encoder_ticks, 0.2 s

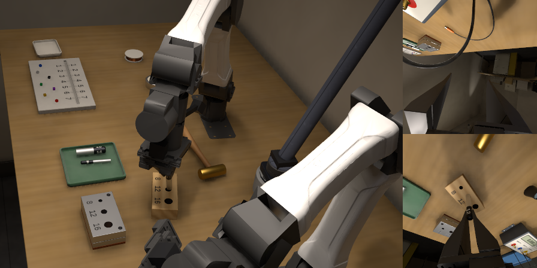R joints 58 22 85 66 89 1, 248 4 86, 5 10 -99, -84 54 1, 11. L joints -24 -17 131 30 39 -45, 367 315 126, 65 -56 -52, 64 77 -3, 75. Camera 466 774 770, -27 -76 -59, -96 25 12
2706,2303,3014,2799,3066,2057,11,1773,1859,3538,2393,2494,1532,75

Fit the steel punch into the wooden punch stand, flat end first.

2706,2302,3018,2785,3066,2057,6,1773,1859,3538,2393,2494,1532,75
